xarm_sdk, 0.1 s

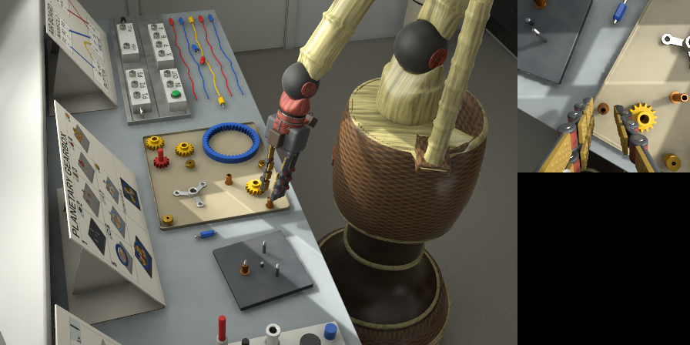R 346 289 65, 15 21 -97, 81 -58 0, 29. Base. Camera 265 1357 1085, 8 -73 -67, -99 -14 4
arm.set_servo_cartesian([346.2, 289.2, 64.6, -179.8, -15.1, 54.4])
arm.set_gripper_position(187)
base.move(0.0, 0.0, 0.0)

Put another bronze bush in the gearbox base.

arm.set_servo_cartesian([345.5, 288.9, 65.5, -179.9, -15.0, 54.4])
base.move(-0.1, -0.2, 0.0)
